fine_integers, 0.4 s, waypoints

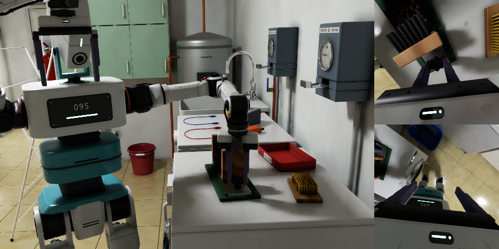R 302 -43 427, 0 0 -100, 0 -100 0, 128. L 415 437 56, 0 0 -100, 66 75 0, 41. Base. Camera 1273 -183 533, -86 44 -26, 46 89 -3
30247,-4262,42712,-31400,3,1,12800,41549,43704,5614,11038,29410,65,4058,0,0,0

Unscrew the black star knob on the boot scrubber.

30157,-4317,42736,-31394,0,-12,12800,41368,43687,5918,-2036,31364,61,128,-2,0,2
